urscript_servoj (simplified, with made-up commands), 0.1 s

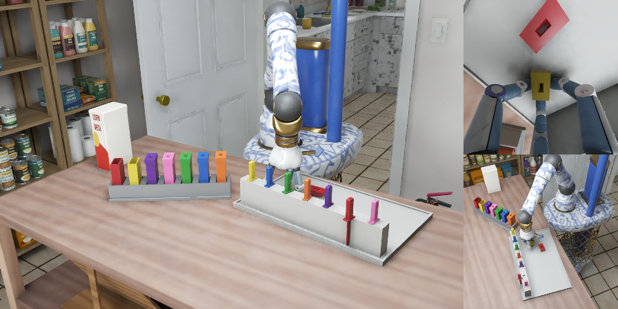R joints -30 27 4 103 -3 55 21, 425 234 994, -6 -6 -100, 96 25 -8, 30, tips 0 -23 146, 21 12 146, -18 11 146. Torso joints 580. Base. Camera 1478 846 1611, -74 -55 -38, -59 81 -4
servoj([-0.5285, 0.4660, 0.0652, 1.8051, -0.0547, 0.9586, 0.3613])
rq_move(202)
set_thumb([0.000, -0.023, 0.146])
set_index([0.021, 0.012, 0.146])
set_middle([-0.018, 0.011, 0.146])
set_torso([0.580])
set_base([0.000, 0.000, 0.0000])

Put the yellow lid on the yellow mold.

servoj([-0.5250, 0.4126, 0.0687, 1.7660, -0.0494, 1.0497, 0.3555])
rq_move(229)
set_thumb([0.000, -0.017, 0.144])
set_index([0.014, 0.007, 0.143])
set_middle([-0.011, 0.007, 0.143])
set_base([0.000, 0.000, -0.0001])
